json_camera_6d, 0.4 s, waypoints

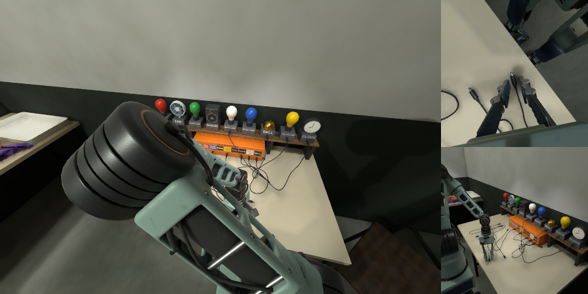R 83 317 642, 14 78 61, -57 56 -60, 25. Base. Camera 1514, 0 -73 -68
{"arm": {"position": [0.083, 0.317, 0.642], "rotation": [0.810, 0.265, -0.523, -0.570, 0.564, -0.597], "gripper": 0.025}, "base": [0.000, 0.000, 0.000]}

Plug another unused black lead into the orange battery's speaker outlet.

{"arm": {"position": [0.083, 0.320, 0.645], "rotation": [0.810, 0.264, -0.525, -0.571, 0.563, -0.598], "gripper": 0.000}, "base": [0.000, 0.000, 0.000]}
